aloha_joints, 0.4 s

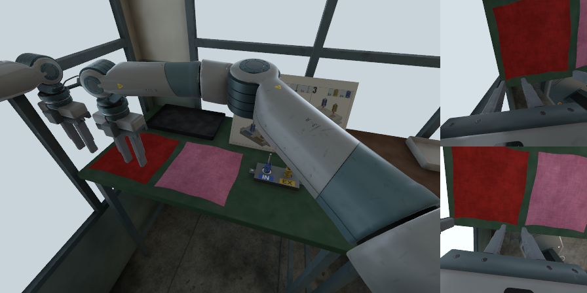R joints 97 -5 -93 69 -82 90 -74, 621 145 103, -1 0 -100, -53 -85 1, 44. L joints 99 38 -98 74 97 -89 4, 723 312 103, 0 0 -100, -53 -85 0, 44. Torso joints 620. Base. Head -13 41. Camera 139 -16 533, 74 -17 -65, -23 -97 0
[1.726, 0.665, -1.713, 1.291, 1.697, -1.553, 0.062, 0.34, 1.691, -0.085, -1.617, 1.203, -1.436, 1.564, -1.296, 0.34, 0.620, 0.000, 0.000, 0.000, -0.228, 0.708]

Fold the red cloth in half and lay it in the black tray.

[1.726, 0.665, -1.713, 1.291, 1.698, -1.553, 0.061, 0.34, 1.690, -0.104, -1.617, 1.177, -1.441, 1.559, -1.300, 0.34, 0.620, 0.000, 0.000, 0.001, -0.228, 0.708]
